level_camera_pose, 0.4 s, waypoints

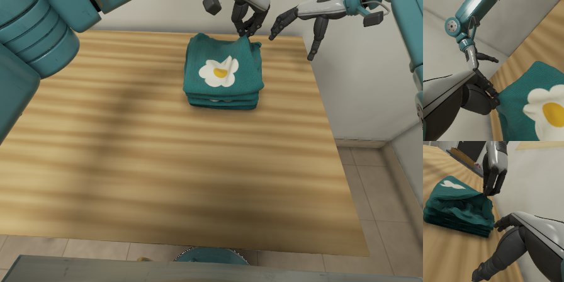R 219 323 492, -20 98 2, -83 -18 53, 96, tips 15 -12 123, 21 106 124, 4 106 125. L 75 273 469, -10 95 30, -97 -3 -23, 0, tips 17 -48 121, 21 -57 126, 4 -45 120. Base. Camera 1221, 0 86 51, 100 0 0
R555581373480598502417482553096t500500500i500500500m500500500 L519568367490595530403497477000t500500500i500500500m500500500 B500500500

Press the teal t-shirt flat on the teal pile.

R553582371474596506415474546096i500501500 Lt504471483i498528486m501502499
